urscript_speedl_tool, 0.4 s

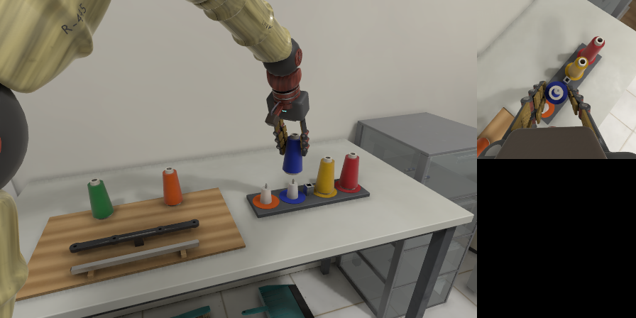R 148 324 751, 21 91 35, 85 1 -53, 47. Camera 506, -1 43 90, 100 2 0

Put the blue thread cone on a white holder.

speedl(in_tool([-0.002, 0.013, 0.019, 0.00, 0.01, 0.02]), a=5)
rq_move(179)
